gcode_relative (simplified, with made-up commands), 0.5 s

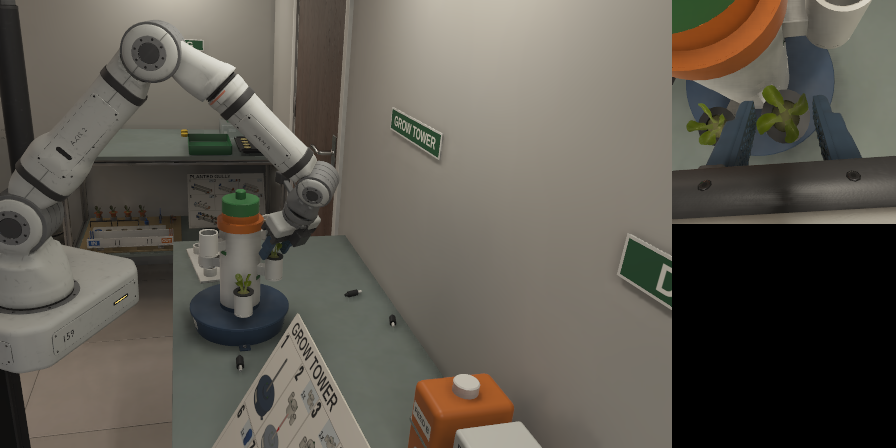R 453 269 997, -50 27 -82, 48 87 0, 44. Base. Camera 899 -809 1509, -26 90 -36, 95 30 6

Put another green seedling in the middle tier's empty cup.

G91 G1 X7.1 Y-3.9 Z12.3 A0.0 B0.0 C0.0 S55.0
